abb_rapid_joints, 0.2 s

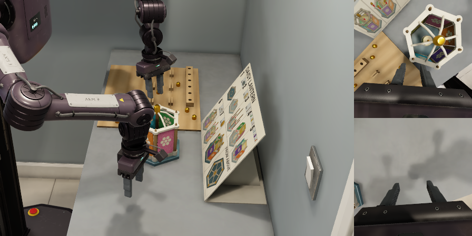R joints 66 44 -87 86 -74 -16 140, 481 -231 96, -1 0 -100, -19 -98 0, 64. L joints 96 40 -115 107 -63 -6 118, 459 151 180, 10 -5 -99, -60 -80 -2, 34. Torso joints 853. Base. Camera 768 -1345 1123, -12 82 -57, 98 18 4
T_ROB_R: MoveAbsJ [65.5,44.4,-87.1,85.7,-74.0,-15.8,139.7], vmax, fine, tool0;
T_ROB_R: g_MoveTo 63.5;
T_ROB_L: MoveAbsJ [95.6,40.1,-114.8,107.5,-63.3,-6.3,118.5], vmax, fine, tool0;
T_ROB_L: g_MoveTo 33.6;
Set_torso [852.9];
Set_base [0.0,0.0,0.0];

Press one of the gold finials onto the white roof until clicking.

T_ROB_R: MoveAbsJ [65.6,44.5,-87.1,85.8,-74.1,-15.8,139.8], vmax, fine, tool0;
T_ROB_L: MoveAbsJ [92.5,48.6,-118.2,110.6,-56.0,-13.1,118.2], vmax, fine, tool0;
Set_torso [851.4];
